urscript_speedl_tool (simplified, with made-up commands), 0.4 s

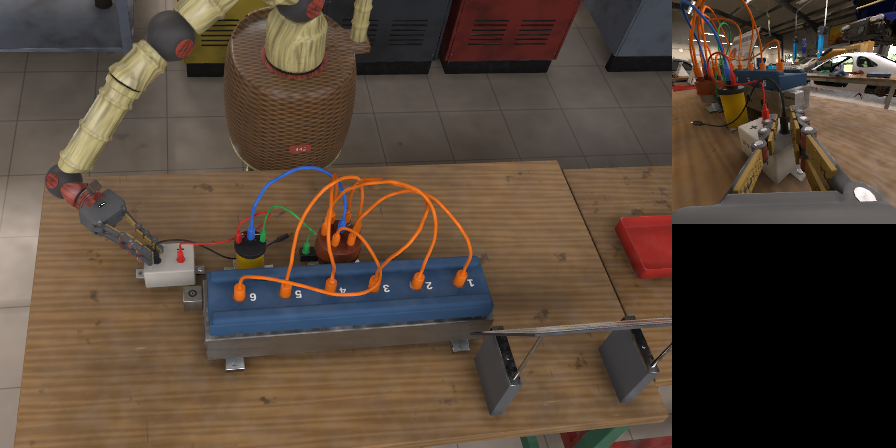R -259 1358 964, 80 6 -60, -60 -2 -80, 19. Base. Camera 2262, 9 78 62, 99 -11 0

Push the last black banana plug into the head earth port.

speedl(in_tool([0.006, -0.005, -0.043, 0.02, -0.01, -0.04]), a=5)
rq_move(217)
set_base([0.000, 0.000, 0.000])
